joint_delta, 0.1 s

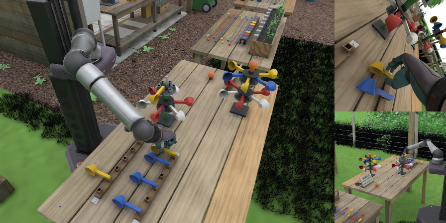R joints 64 80 48 50 -11 68 -121, 562 -345 51, 20 -6 -98, 26 97 0, 20, tips 15 29 124, 23 64 126, 7 64 126, -10 40 66, -21 39 59. Torso joints 687. Base. Camera 695 -961 827, -15 73 -66, 97 22 2

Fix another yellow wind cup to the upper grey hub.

R495510499490499502496492t500504500i500494500m500494500r500500500l500500500 B500500500
